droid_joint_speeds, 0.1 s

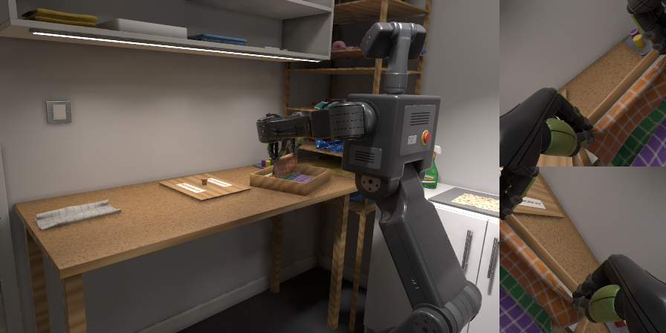R joints 51 28 -21 74 52 -72 -21, 652 -243 136, 16 4 -99, 83 54 16, 0, tips 16 41 125, 21 52 126, 2 47 124, -12 47 122, -28 49 110. L joints 80 1 -84 76 33 -85 79, 591 -68 137, 15 5 -99, -98 -8 -16, 0, tips 16 -40 125, 21 -52 126, 5 -49 125, -12 -47 122, -28 -49 110. Torso joints 463. Base. Camera -554 1084 453, 74 -64 -22, -65 -76 3

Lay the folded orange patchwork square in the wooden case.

[-0.36, 0.20, 0.12, 0.46, 0.04, 0.05, 0.09, 1.00, 0.000, 0.000, 0.000, 0.000, 0.000, 0.000, 0.000, 0.000, 0.000, 0.000, 0.000, 0.000, 0.000, 0.000, 0.000, -0.08, -0.01, -0.06, 0.24, -0.13, -0.17, 0.20, 1.00, 0.000, 0.000, 0.000, 0.000, 0.000, 0.000, 0.000, 0.000, 0.000, 0.000, 0.000, 0.000, 0.000, 0.000, 0.000, 0.000, 0.000, 0.000, 0.00]
